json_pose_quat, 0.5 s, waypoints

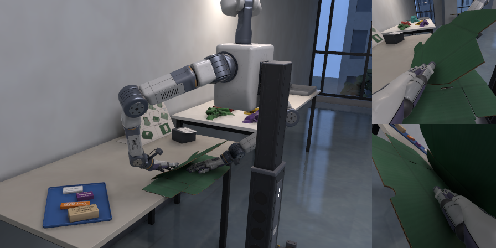R 232 -69 736, 26 19 -95, 76 56 33, 30, tips 56 104 75, 27 144 97, 4 154 101, -18 145 97, -40 123 85. L 294 177 807, -49 -21 -85, -21 97 -11, 33, tips 58 -103 74, 30 -145 95, 6 -156 98, -17 -144 97, -40 -123 85. Base. Camera -540 1512 1509, 48 -84 -26, -87 -50 3
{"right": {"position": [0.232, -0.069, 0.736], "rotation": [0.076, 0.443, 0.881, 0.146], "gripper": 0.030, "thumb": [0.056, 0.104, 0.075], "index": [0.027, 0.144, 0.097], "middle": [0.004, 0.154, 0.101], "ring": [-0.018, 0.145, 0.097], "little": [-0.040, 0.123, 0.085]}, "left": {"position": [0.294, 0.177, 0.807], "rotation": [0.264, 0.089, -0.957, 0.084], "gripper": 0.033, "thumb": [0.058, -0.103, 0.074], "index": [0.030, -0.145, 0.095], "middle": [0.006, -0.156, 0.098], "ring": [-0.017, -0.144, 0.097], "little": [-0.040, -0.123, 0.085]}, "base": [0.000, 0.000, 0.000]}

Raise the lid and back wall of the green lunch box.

{"right": {"position": [0.227, -0.072, 0.724], "rotation": [0.059, 0.445, 0.886, 0.117], "gripper": 0.014, "index": [0.027, 0.137, 0.104], "middle": [0.006, 0.140, 0.114], "ring": [-0.018, 0.139, 0.104]}, "left": {"position": [0.323, 0.175, 0.832], "rotation": [0.165, 0.088, -0.976, 0.109], "gripper": 0.029, "thumb": [0.056, -0.104, 0.075], "index": [0.025, -0.142, 0.096], "middle": [0.004, -0.153, 0.103]}}
